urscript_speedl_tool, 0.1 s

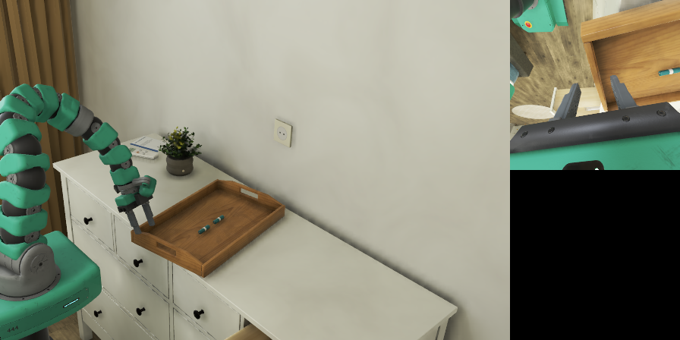R -304 1066 1610, 34 91 -24, 56 1 83, 52. Camera 1152, 2 47 88, 100 -5 0

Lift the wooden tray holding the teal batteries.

speedl(in_tool([0.003, -0.003, 0.125, 0.00, 0.00, 0.00]), a=5)
rq_move(135)
